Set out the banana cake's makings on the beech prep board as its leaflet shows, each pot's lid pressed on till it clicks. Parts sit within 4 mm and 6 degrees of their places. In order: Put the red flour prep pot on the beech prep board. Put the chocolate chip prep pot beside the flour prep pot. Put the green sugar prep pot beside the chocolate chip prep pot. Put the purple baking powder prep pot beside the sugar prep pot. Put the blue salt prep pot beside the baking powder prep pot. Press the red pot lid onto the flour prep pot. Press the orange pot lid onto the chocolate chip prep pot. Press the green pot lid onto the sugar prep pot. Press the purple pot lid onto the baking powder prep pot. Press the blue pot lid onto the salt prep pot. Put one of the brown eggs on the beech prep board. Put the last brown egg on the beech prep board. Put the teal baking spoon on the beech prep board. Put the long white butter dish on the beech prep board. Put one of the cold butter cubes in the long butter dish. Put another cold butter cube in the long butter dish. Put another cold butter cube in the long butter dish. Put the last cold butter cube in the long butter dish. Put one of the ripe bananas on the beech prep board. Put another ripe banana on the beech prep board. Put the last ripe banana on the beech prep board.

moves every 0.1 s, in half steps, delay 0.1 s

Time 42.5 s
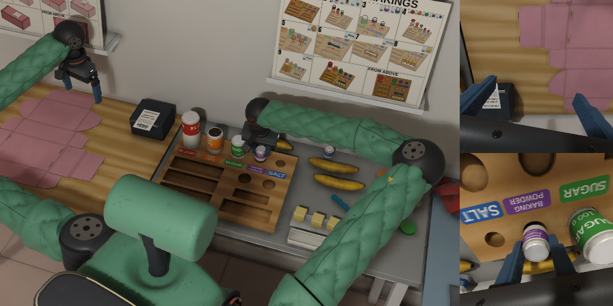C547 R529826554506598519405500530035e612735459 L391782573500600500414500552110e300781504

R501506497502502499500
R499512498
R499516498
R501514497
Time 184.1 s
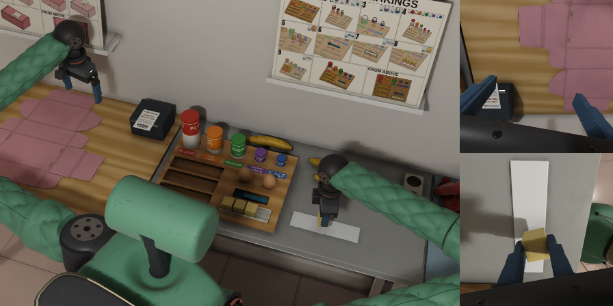C547 R570827489501600500492500400031e651751392 L391782573500600500414500552110e300781504

R401478516501516502500
R403480516501514502500
R401478516501514502500e457466596
R406480517500516500500e454462593
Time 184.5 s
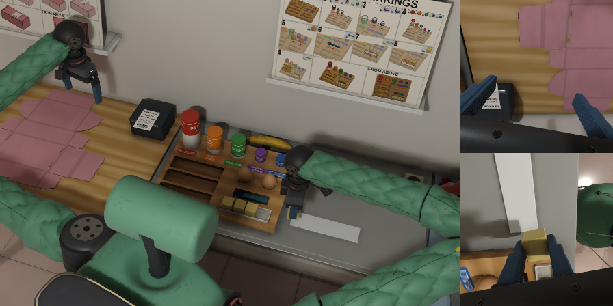C547 R548823493500600501481501402031e644743411 L391782573500600500414500552110e300781504

R418484513500514500500e456470583
R434490510501510502500e461484567
R458498505501508502500e475492545
R476502501
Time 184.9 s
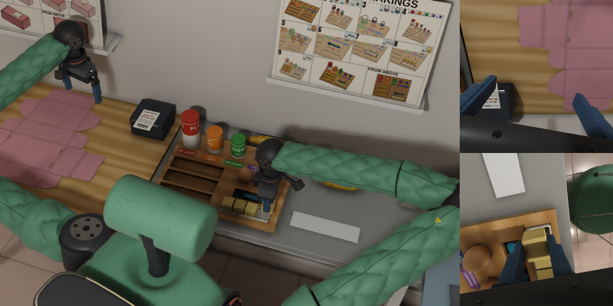C547 R531820496501600501471501404031e634736428 L391782573500600500414500552110e300781504

R488500499
hold
hold
R501498497
R501498497500502500500
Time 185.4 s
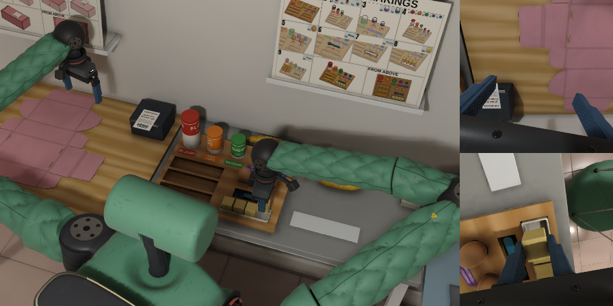C547 R529821497500600501470501405031e632735431 L391782573500600500414500552110e300781504

R501502497499502498500
R501506497497502495500
R501516497
R501526497
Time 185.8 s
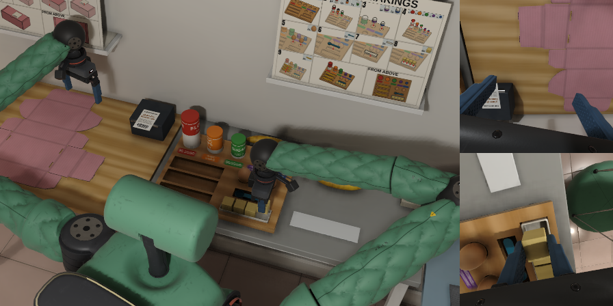C547 R529822497502600500469500405031e631735433 L391782573500600500414500552110e300781504

R503532496500502500500
R503530496
R501520497e494512516
R499512498e496504511
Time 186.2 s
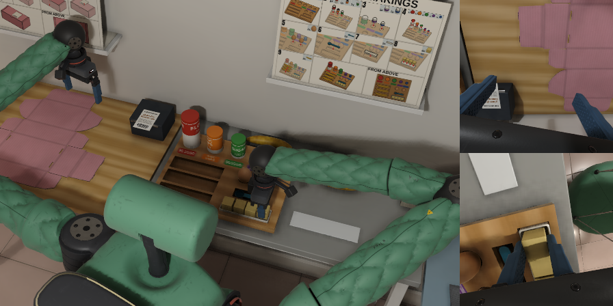C547 R529829496503600499468500405031e632738435 L391782573500600500414500552110e300781504

R499504498
hold
hold
R501500497500500500510
hold
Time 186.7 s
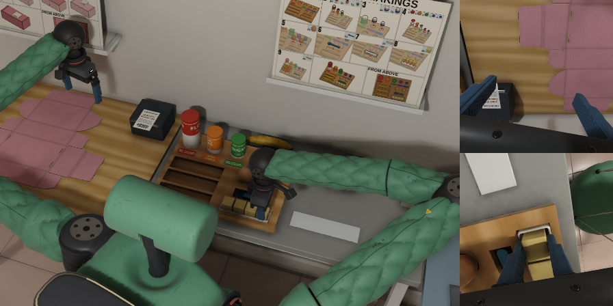C547 R529830497503600499468500405031e631738436 L391782573500600500414500552110e300781504

hold
hold
R501496497
R499486498
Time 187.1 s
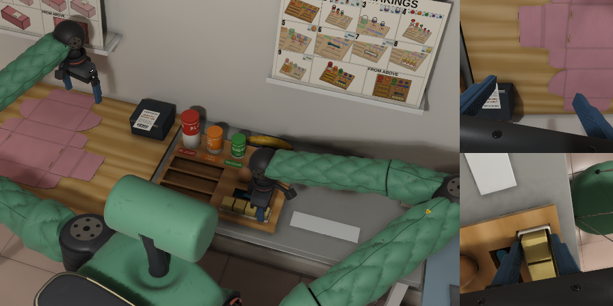C547 R529831497503600499468500405041e631738436 L391782573500600500414500552110e300781504

R498476496
R499468498
R500464500500502500500
R500468500502510499500
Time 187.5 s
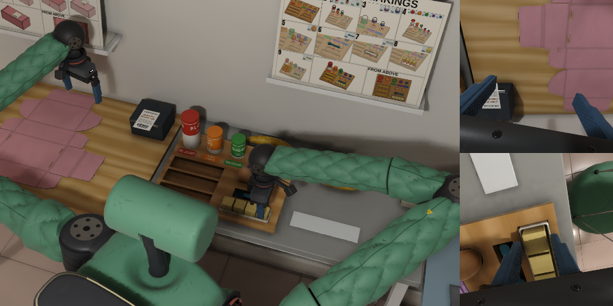C547 R529826497503600499468500405041e631737435 L391782573500600500414500552110e300781504

R502478504504518500500
R505484511504528500500e492484502
R507484519506536499509
R506484526508540498500
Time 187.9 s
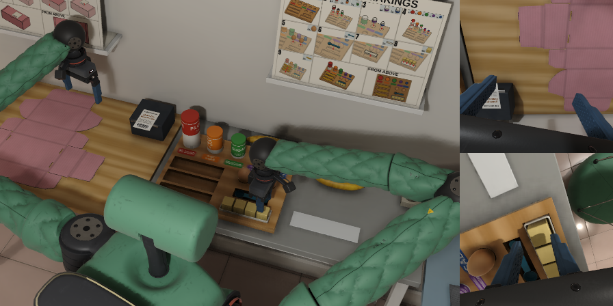C547 R529821499503600501452503412041e630733433 L391782573500600500414500552110e300781504

R507484532511542499500
R508486536512544501500
R509488538512544501500e486484511
R510490540512544501500e482482513
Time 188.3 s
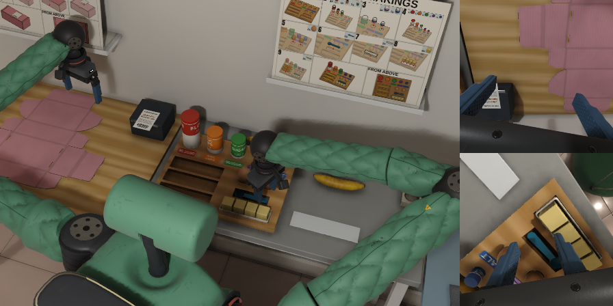C547 R531819507505600507426508433050e628729433 L391782573500600500414500552110e300781504

R509490538512544501500
R509492538511544504500
R509492538511544504500
R509494538511544504500e485490519
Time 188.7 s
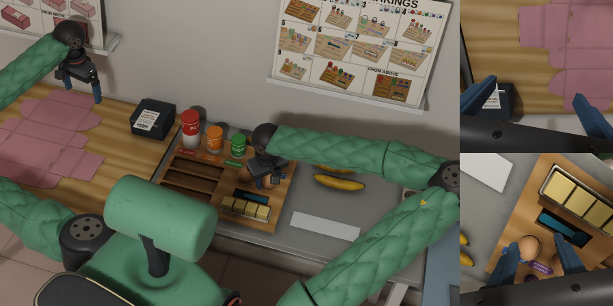C547 R533817516506599513408511463050e626726435 L391782573500600500414500552110e300781504

R509492538513542505500
R509490538513542505500
R509492538512542506500
R509492538512544507500e485496519
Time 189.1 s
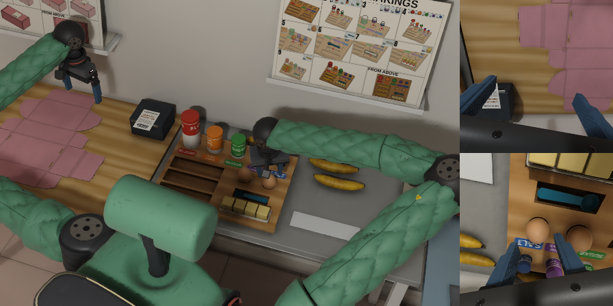C547 R535816525509598519401510495050e623724437 L391782573500600500414500552110e300781504

R509492538512544507500e485494519
R510490540514542506500e486496518
R510488540515542508500e488498517
R512488539516542510500e488500517
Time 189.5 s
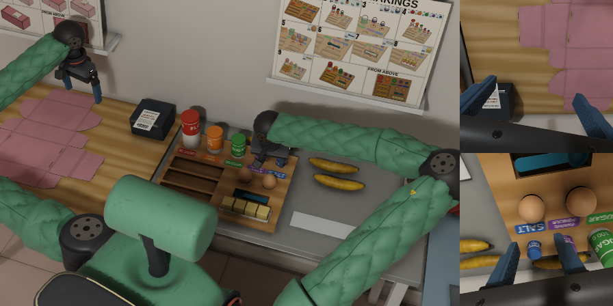C547 R536815534510596526404503529050e620722439 L391782573500600500414500552110e300781504

R513486540516542510500e489500519
R511488541514540511500e488502521
R510490540514540511500
R509492538514540511500
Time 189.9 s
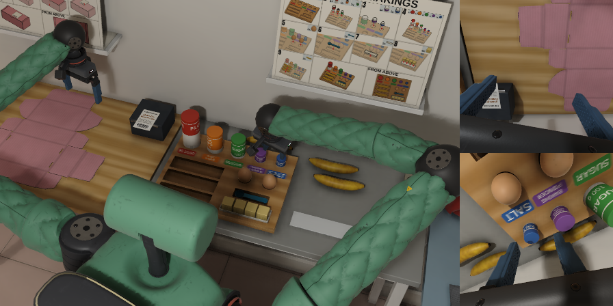C547 R539813543512594532418491557050e618721441 L391782573500600500414500552110e300781504

R510492540515540513500
R509498538513540514500e486510527
R509502538512542516500e486510527
R504506536510542517500
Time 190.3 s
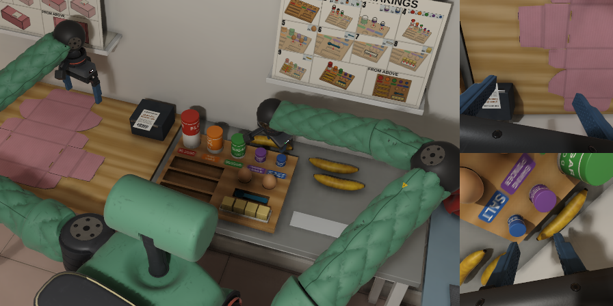C547 R541812553514592537442477578050e616721444 L391782573500600500414500552110e300781504

R503510534508540516500
R503516534506540517500
R501520535505542520500e487526537
R498526532504540518500
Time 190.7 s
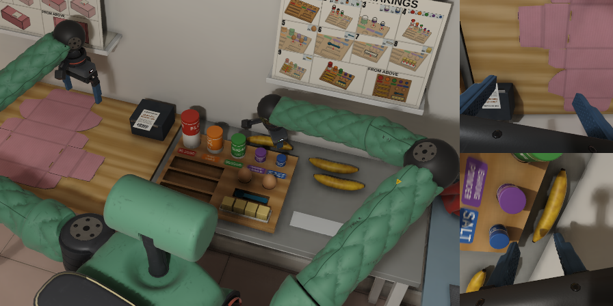C547 R541816561513592538472467590050e615725449 L391782573500600500414500552110e300781504

R495528531502540519500
R493530532498540519500
R491530531496538520500e479536548
R487524528496532515500e476526543
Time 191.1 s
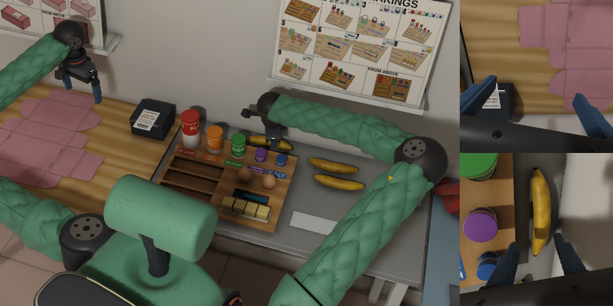C547 R540823569511594533506466594050e612730457 L391782573500600500414500552110e300781504

R488518521496526511500
R492510515497518508500
R495504507498510505500
R497500504
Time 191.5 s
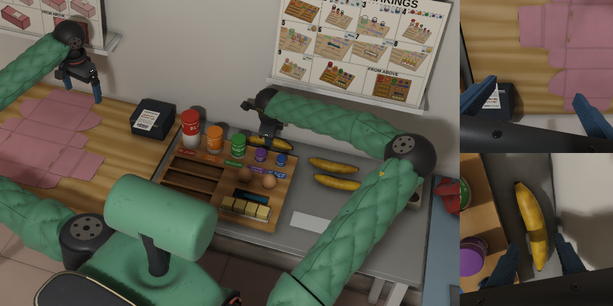C547 R538827574509595529525470592050e608734463 L391782573500600500414500552110e300781504

hold
R501496497500500500500
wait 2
R502498495
R504500494
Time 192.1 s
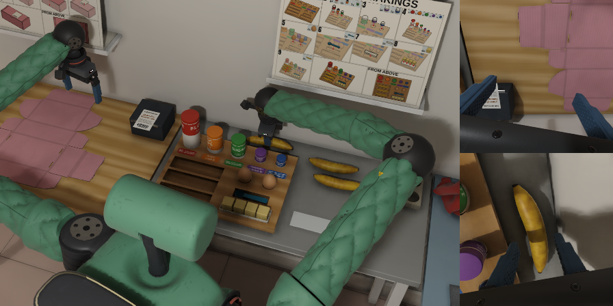C547 R537827574509596528526471592050e608735464 L391782573500600500414500552110e300781504

hold
R499498498500498500500
R497496499
hold
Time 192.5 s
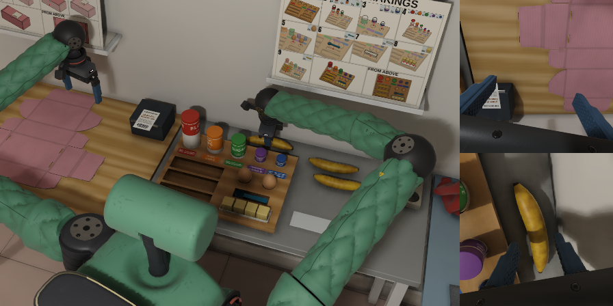C547 R537827574508596528526471592050e608735464 L391782573500600500414500552110e300781504

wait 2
R502496499
R503496501
R502498499501500502500
R500498496
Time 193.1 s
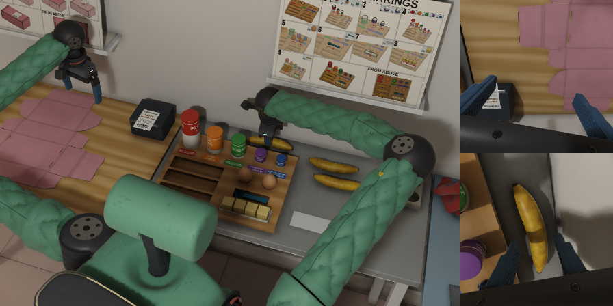C547 R538827574508596528526471592050e608735464 L391782573500600500414500552110e300781504

hold
hold
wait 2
R496496497
hold
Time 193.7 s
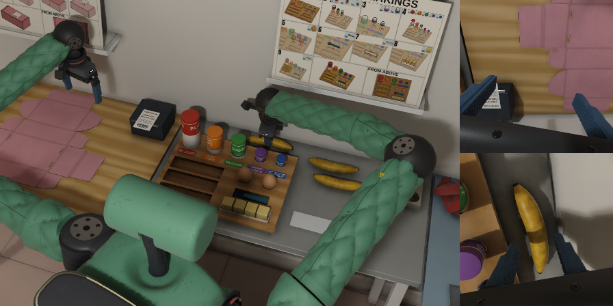C547 R537827574508596528526471592050e609736463 L391782573500600500414500552110e300781504

hold
R504498498
hold
hold
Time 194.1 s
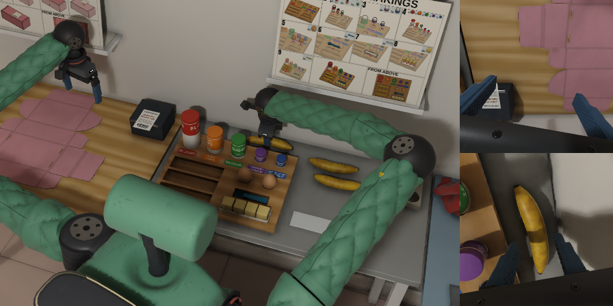C547 R537827574508596528526471592050e608736464 L391782573500600500414500552110e300781504

hold
hold
hold
R498494496
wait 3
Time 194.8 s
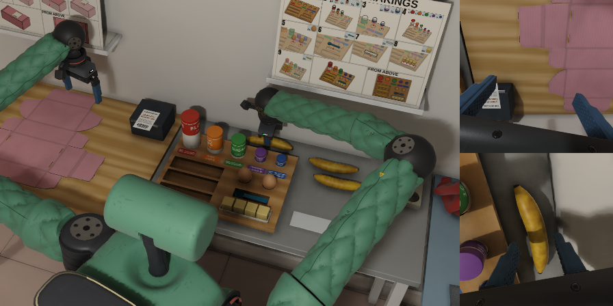C547 R537827574508596528526471592050e608736464 L391782573500600500414500552110e300781504

R504498498501500497500
R504500498
R503498496
hold
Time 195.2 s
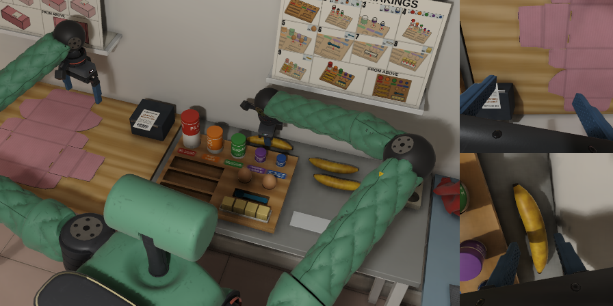C547 R537827574509595529526470592050e608735464 L391782573500600500414500552110e300781504

R501496497
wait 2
R504498498
hold
R501498497
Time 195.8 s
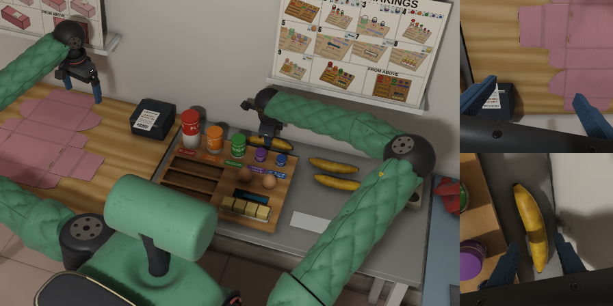C547 R538827574509595529526470592050e608735464 L391782573500600500414500552110e300781504

R498496496501500502500
hold
hold
hold
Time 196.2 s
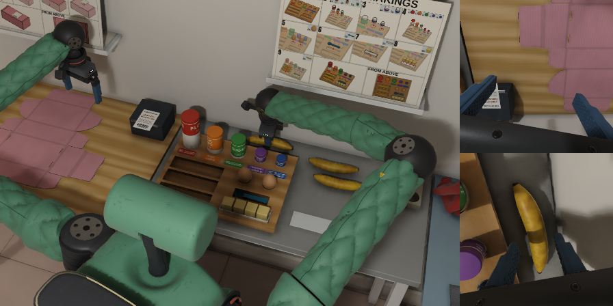C547 R538827574508595529526470592050e609736463 L391782573500600500414500552110e300781504

R498504501
R499514503
R501528506e487520524
R504536509
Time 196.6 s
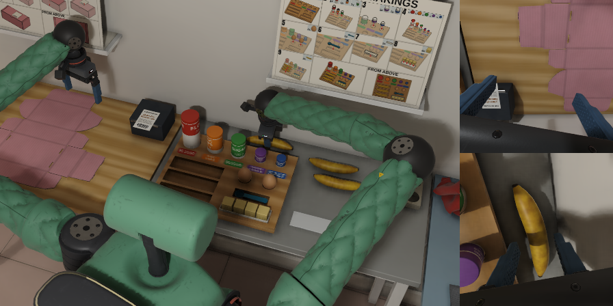C547 R537830575508595529526470592050e608737464 L391782573500600500414500552110e300781504

R503528507
R504520503
R500506500500500500500
hold
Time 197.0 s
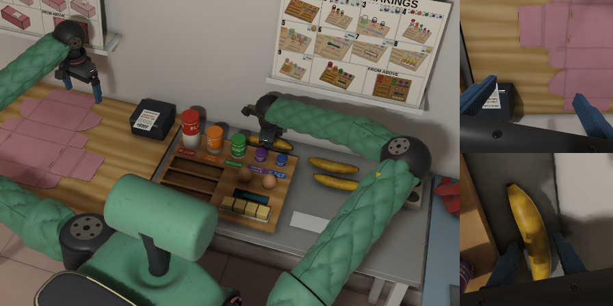C547 R538836577508595529526470592050e608740467 L391782573500600500414500552110e300781504

hold
R501498497500500500478
hold
hold
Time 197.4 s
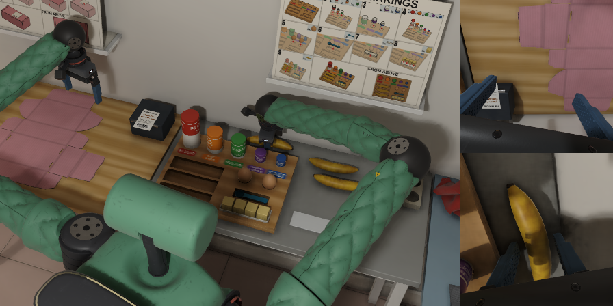C547 R538836577508596528526471592039e608740467 L391782573500600500414500552110e300781504

hold
R501496497500500500495
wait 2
R501488497
R501478497
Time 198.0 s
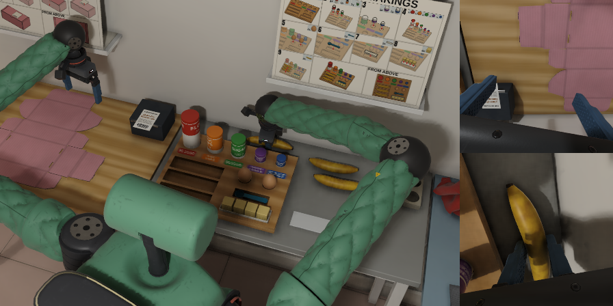C547 R538836577508596528526471592030e608740467 L391782573500600500414500552110e300781504

R502474495501494497500
R502470490502486495500
R507458481508480489500e501474484
R511444472515476484500e506458471
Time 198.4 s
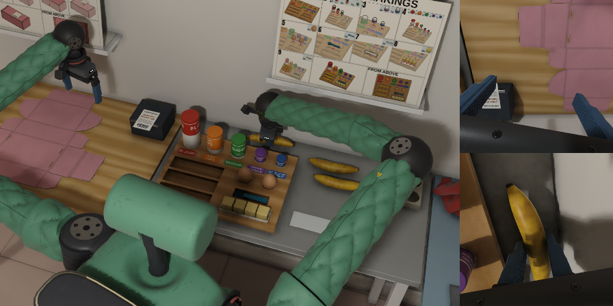C547 R538832576509595529521470593029e608738465 L391782573500600500414500552110e300781504

R512432461521474479500e510452460
R511430453524474475500e511448453
R507432450521472474500e506448453
R501436451516470474500e502452457
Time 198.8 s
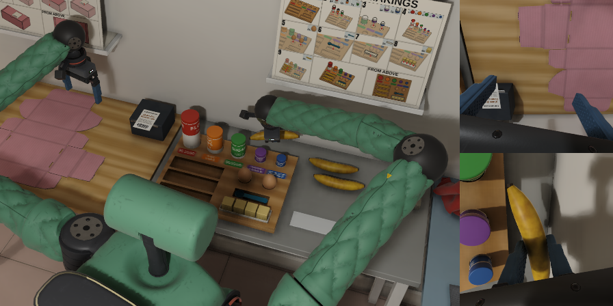C547 R541819568515588545497455589029e611726454 L391782572500600500414500552110e300781504

R491450453508470474500e493460472
R483460455499466474500e489464481
R476472460491466478500e483470493
R472482465484466481500e480478501
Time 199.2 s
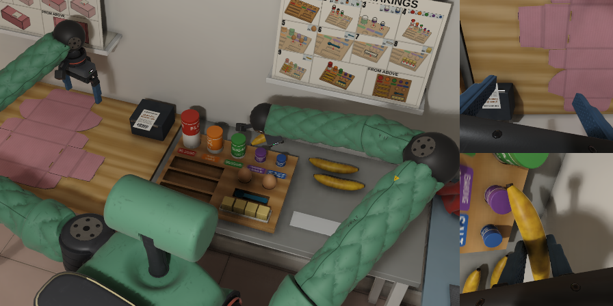C547 R539808558520581555466452581029e611715445 L391782573500600500414500552110e300781504

R467490469480464481500e478486510
R466496472479464484500e481492516
R463500474476466487500e482498522
R461500474477466489500e483504524
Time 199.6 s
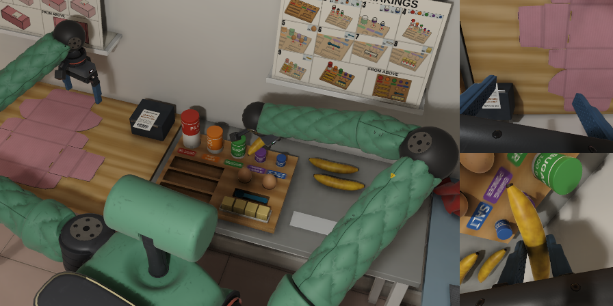C547 R532806552517585549439470573029e608710444 L391782573500600500414500552110e300781504

R462502476478464491500e485508525
R464504475476464492500
R461504474476462492500
R459506475479462493500
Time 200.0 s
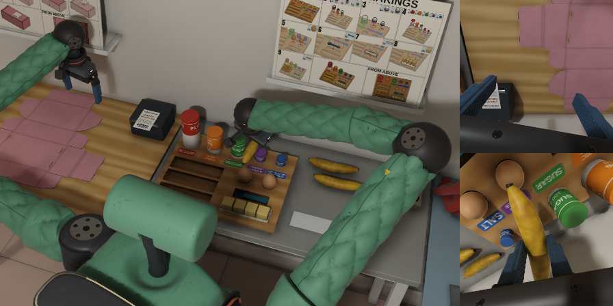C547 R523807547513592537419488558029e605710447 L391782573500600500414500552110e300781504

R459506475480462494500
R458506473480462496500e487520533
R457506472480460496500e485518534
R455504471483460497500
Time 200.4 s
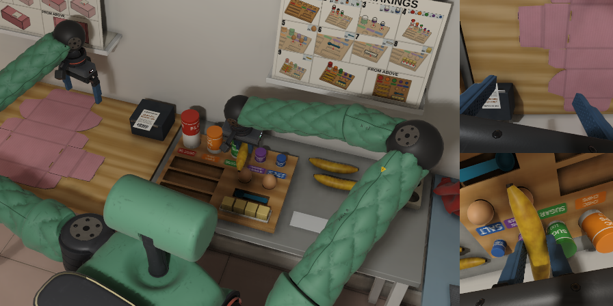C547 R514809541508596525405500533029e603714453 L391782573500600500414500552110e300781504

R457504470485460496500
R457506470486460498500
R457506472484460499500
R457506470485458501500e484528536
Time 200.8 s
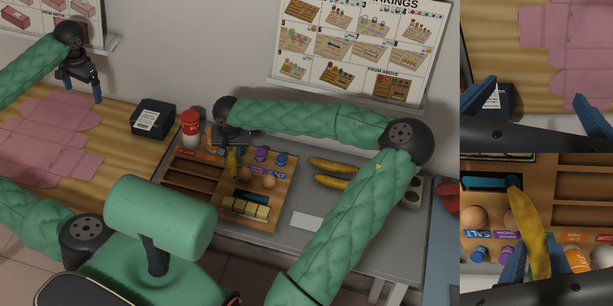C547 R504811535505599515400505501029e601718458 L391782573500600500414500552110e300781504

R457508470487458500500e482528536
R457508472487458502500e482532537
R458510473486458502500
R457510474487458504500
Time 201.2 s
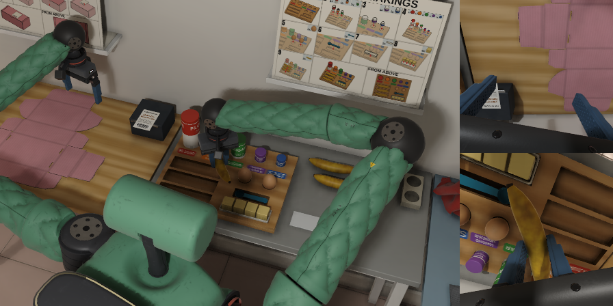C547 R495813529502600505405503469029e598723464 L391782573500600500414500552110e300781504

R457512474486460507500
R457512476486460507500
R457514476486458507500e480546541
R460516477486458509500e479546539
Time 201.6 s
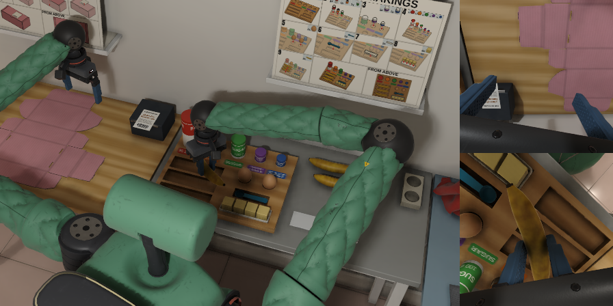C547 R485816524498600494419495441029e596732472 L391782573500600500414500552110e300781504

R458516478487460511500
R461518479488462512500
R461520479488462512500
R463524478489462514500
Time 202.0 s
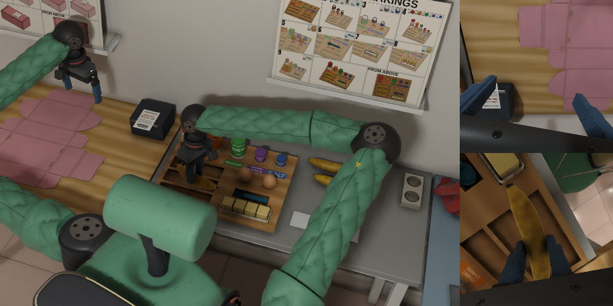C547 R476820520494598482442482420029e593742479 L391782573500600500414500552110e300781504

R468524480491468513500e482554531
R474520484494474510500
R483514488496482506500
R491508491497490504500
